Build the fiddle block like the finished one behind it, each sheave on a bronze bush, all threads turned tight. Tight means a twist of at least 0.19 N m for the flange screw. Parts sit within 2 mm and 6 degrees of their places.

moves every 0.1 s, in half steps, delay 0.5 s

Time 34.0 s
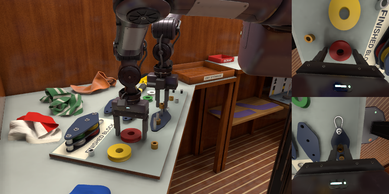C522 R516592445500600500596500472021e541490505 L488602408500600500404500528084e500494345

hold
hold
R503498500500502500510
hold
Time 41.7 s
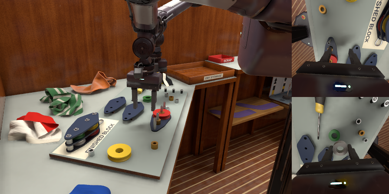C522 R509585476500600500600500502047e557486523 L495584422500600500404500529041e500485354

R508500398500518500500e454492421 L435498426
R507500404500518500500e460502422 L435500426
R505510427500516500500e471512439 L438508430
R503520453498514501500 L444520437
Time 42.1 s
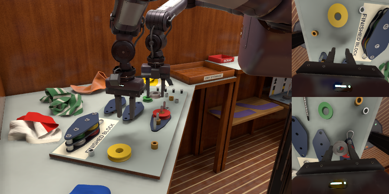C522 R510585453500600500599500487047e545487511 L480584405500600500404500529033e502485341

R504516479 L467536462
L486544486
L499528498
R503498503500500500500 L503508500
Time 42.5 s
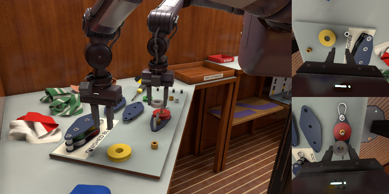C522 R511586432500600501597500474047e536487494 L465585389500600500404500529033e505485333

hold
hold
hold
hold
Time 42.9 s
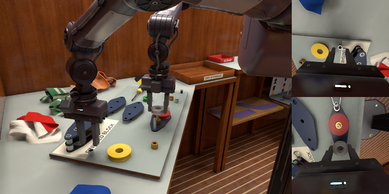C522 R511588429500600500596500471047e536489492 L460593383500600500404500529033e504489334

R504498505 L504498505
R503498507 L505496506
hold
hold
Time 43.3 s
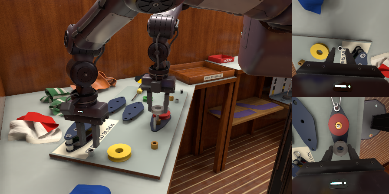C522 R511588429500600500596500471047e535489492 L460593383500600500404500529033e504489333

R503500500 L503498500
hold
hold
hold
hold
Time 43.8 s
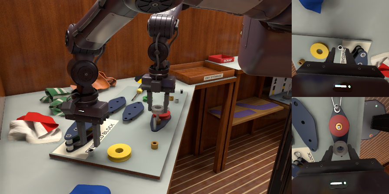C522 R511588430500600500596500471047e536489493 L460593384500600500404500529033e504489334

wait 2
R503512500 L503516500
R502528499 L503532500e493512516
R502532499 L502536499
R503528497 L501528502
R503522500 L503516500
R503518500 L504502499500500500476
R503518500
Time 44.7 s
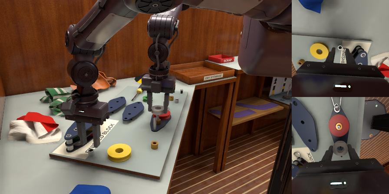C522 R511590430500600500596500471047e535491492 L460596383500600500404500529033e503490335

R503522500
R501516502 L501498502
R501504502
hold
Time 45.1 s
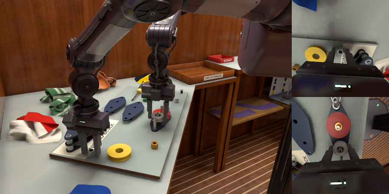C522 R511597429500600500596500471047e535495491 L460601383500600500404500529033e503492336

hold
hold
hold
hold
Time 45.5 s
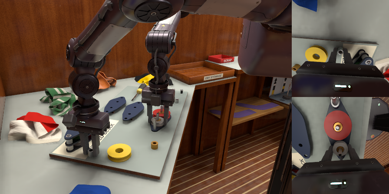C522 R511600429500600500596500471047e534497490 L460601383500600500404500529017e503492336

hold
hold
R503496500
hold
hold
hold
R504500502500500500510
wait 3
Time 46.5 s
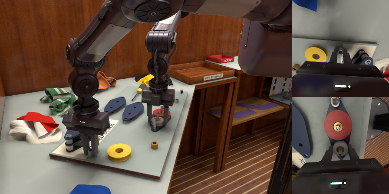C522 R511600429500600500596500471047e534497490 L460601383500600500404500529017e503492336

hold
hold
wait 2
R501472502 L503478500
R503444503 L504454502
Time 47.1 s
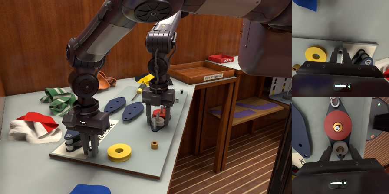C522 R511600429500600500596500471057e534497490 L460601383500600500404500529017e503492336

R508428519e513456528 L511432507
R516426539500500500479e521452542 L523424515498500501500
R524452568e532466562 L546442535
R532484593 L567470551500500500500
R532498603 L575486560
R534500602 L578492561
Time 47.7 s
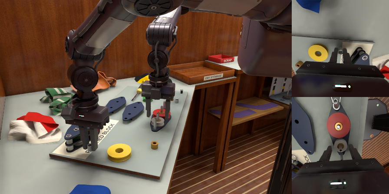C522 R512588432500600500596500471057e536491494 L461590384500600500404500529017e504488333

R534500599e563492575 L579496559e490496532
R534498599e571492571 L581496558e489494537
R535498600e577498566 L579494557
R534502599e580504561 L578494558
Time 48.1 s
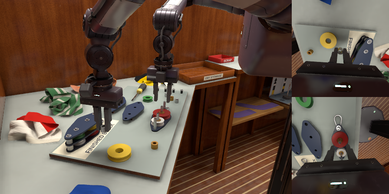C522 R517584449500600500596500471036e546486511 L473584394499600500404499529017e505485333

R531510596500498500500e580508551 L578494558
R529520587e570512539 L573496554
R520536556 L561500543
R509546524 L544504532
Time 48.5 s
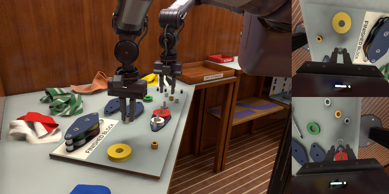C522 R525584471500600500596500471036e562484527 L491583406499600500404499529017e503484340

R504532505 L521504514
hold
hold
L503498497
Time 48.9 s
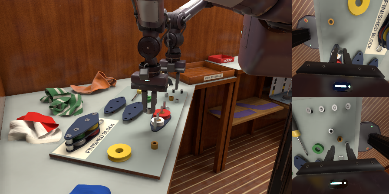C522 R531590490500600499596500472036e577487536 L507583420499600500404499529017e500484351

hold
hold
R500500497 L500500497
R499500496 L499500496
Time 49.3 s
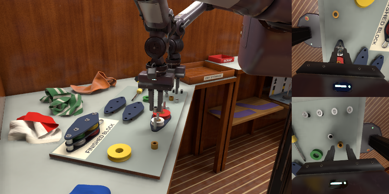C522 R531593490500600500596500472036e577489537 L509583421500600500404500529017e500485353

L499500496
hold
hold
hold
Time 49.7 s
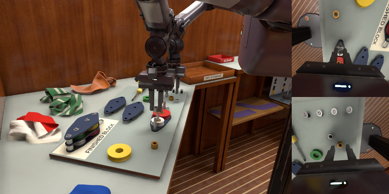C522 R531593490500600500596500472036e577489537 L509583421500600500404500529017e500485354

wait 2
R502514499 L502512496
R502530499 L502524493
R502536499e492532499 L501524494
R502530499e494534499 L502522496
R503516500e497514500 L503522497
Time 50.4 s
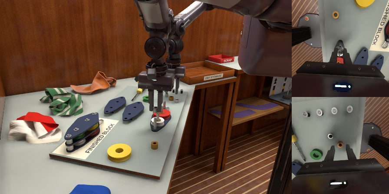C522 R530593490500600500596500472036e576489536 L508583420500600500404500529017e500485353

R503502497500500500474 L502522499
L502526499
L502534499
L500536497
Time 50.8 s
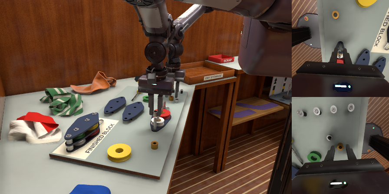C522 R530600490500600500596500472036e575495536 L508589420500600500404500529017e499488354

L502532499
L502518499
hold
hold
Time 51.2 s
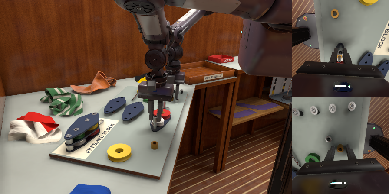C522 R531601490500600500596500472031e575495536 L508594420500600500404500529017e499492355

L500498497500500500510
hold
hold
hold
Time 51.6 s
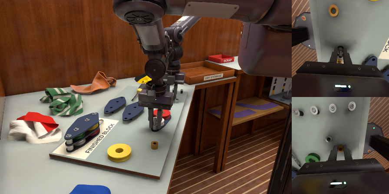C522 R531601490500600500596500472020e575495536 L508600420500600500404500529017e499495356

hold
hold
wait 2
L503474497e502482499
L501448502e503466497
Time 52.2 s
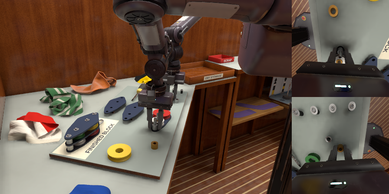C522 R531601490500600500596500472020e575495536 L508600420500600500404500529027e499495356

L493432513
L481430531500500500540
L466454556500500500540
L452484577500500500540
L446498585500500500540
L446500585500500500540e509506588
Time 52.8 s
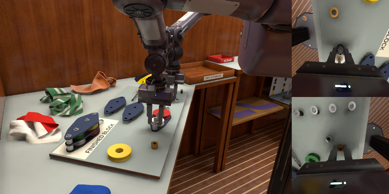C522 R531601490500600500596500472020e575495536 L508592420500600500404500529027e499489355

L447506581500500500537e515508588
L453514572e518520583
L469532548e515528560
L485544520e508528532
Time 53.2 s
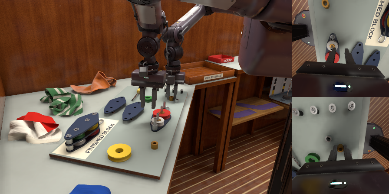C522 R531601490500600500596500472020e575495536 L499584434500600500404500529044e500487368

L496530501
L500508497
hold
hold
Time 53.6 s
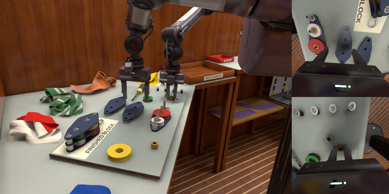C522 R531601490500600500596500472020e575495536 L488587452500600499404501529088e503490386

hold
hold
hold
L501498494
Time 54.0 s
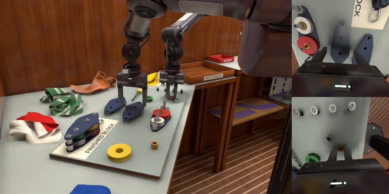C522 R531601490500600500596500472020e575495536 L487592453500600500404500529088e504493387

hold
L502498496
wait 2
L502516496
L502532496
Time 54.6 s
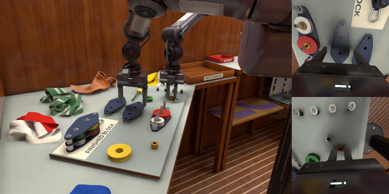C522 R531601490500600500596500472020e575495536 L487592453500600500404500529088e504492387

L503536497
L502528499
L502516496
hold
hold
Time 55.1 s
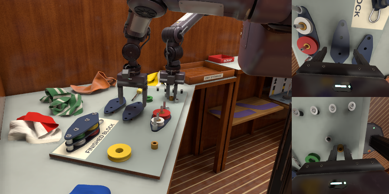C522 R531601490500600500596500472020e575495536 L487596453500600499404500529088e504495387

L502498499501500502477
hold
hold
hold
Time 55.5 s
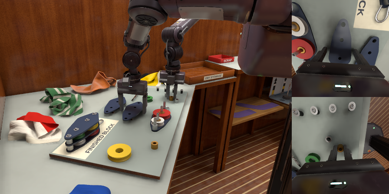C522 R531601490500600500596500472020e575495536 L487600453500600499404500529088e504497388

hold
hold
hold
hold
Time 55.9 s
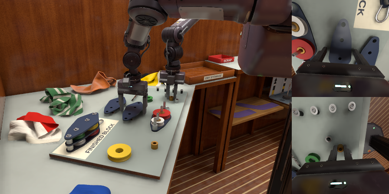C522 R531601490500600500596500472020e575495536 L487600453499600500404499529074e504497388

L503476497502500499490
L505452496
L516434487
L535432479
L559454468e492470465
L580484456e492486465
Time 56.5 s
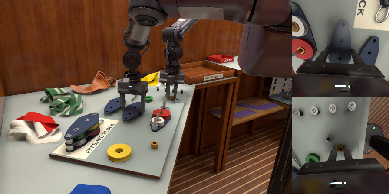C522 R531601490500600500596500472020e575495536 L487600453500600500404500529073e503496387

L591498450e491496461
L587502452
L565514466
L541526477
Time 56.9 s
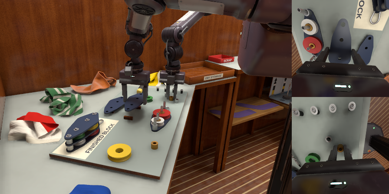C522 R531601490500600500596500472020e575495536 L492586450500600501404499529072e502489380

L521518488
L506506495
hold
hold
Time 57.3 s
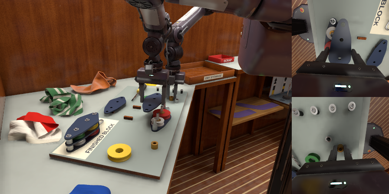C522 R531601490500600500596500472020e575495536 L511586440499600501404499529072e500489372

hold
hold
hold
L500502497
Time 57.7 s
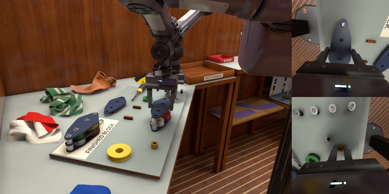C522 R531601490500600500596500472020e575495536 L514590438500600500404500529072e500491372

L500506497
L502508499
L502510499
L502510499
L500510497
L502512496
L503514497
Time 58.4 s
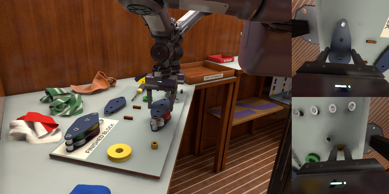C522 R531601490500600500596500472020e575495536 L514591438500600500404500529072e500492372

L502516499
L502516499
L500510497
hold
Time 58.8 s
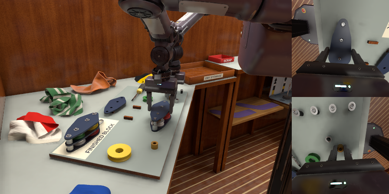C522 R531601490500600500596500472020e575495536 L514593438500600500404500529072e500493373

hold
hold
L503498497500500500514
hold
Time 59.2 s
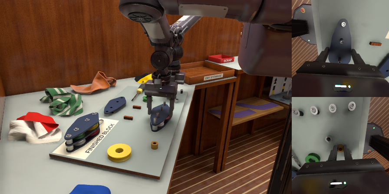C522 R531601490500600500596500472020e575495536 L514597439500600500404500529072e500495374

hold
hold
hold
hold
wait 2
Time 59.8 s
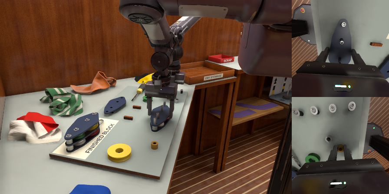C522 R531601490500600500596500472020e575495536 L514597438500600500404500529072e500495374

R502474499 L500472497
R501448494 L499444493500500500460e501462489
R496426480 L497436464500500500460e498458460
R490420459 L493446431500500500460e497466430
R478446428 L486468406
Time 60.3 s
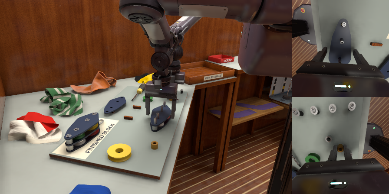C522 R531601490500600500596500472020e575495536 L514597438500600500404500529086e500495374

R469476402 L483490393
R466492394 L483500390499500498460
R467494396e412492427 L484502392499500498471
R470492396e420476418 L487508395e529498399
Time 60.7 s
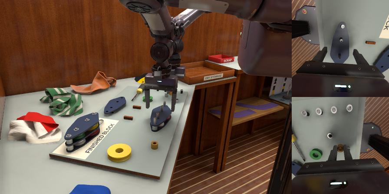C522 R530589488500600500596500472020e575489536 L513586433500600500404500529086e499487364

R472492399e429480416 L490518402498500501500
R477496418e447496432 L494534435
R482502440e464506449 L497548471
R490504472 L499534496
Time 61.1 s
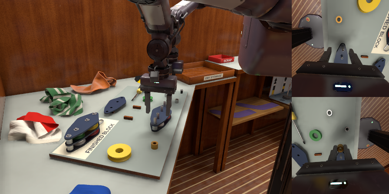C522 R523584467501600500596499472020e556487523 L509584410501600500404500529044e502486340

hold
hold
hold
L502498499
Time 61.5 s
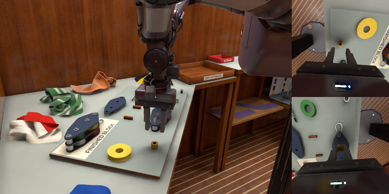C522 R517583446500600500596500472020e543484507 L507590393500600500404500529036e507489327

hold
hold
hold
hold
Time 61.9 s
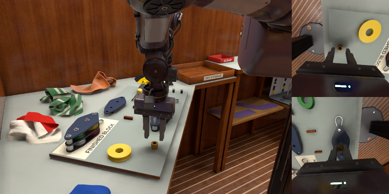C522 R516583445500600500596500472020e543485506 L507593393500600500404500529036e506490327

R503498500
hold
hold
hold
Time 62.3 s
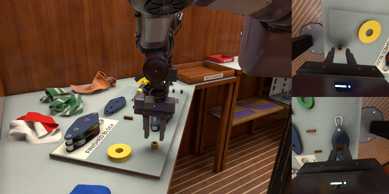C522 R516583444500600500596500472020e543485506 L507593392500600500404500529036e507490327

hold
hold
R503498503
hold
R504500502
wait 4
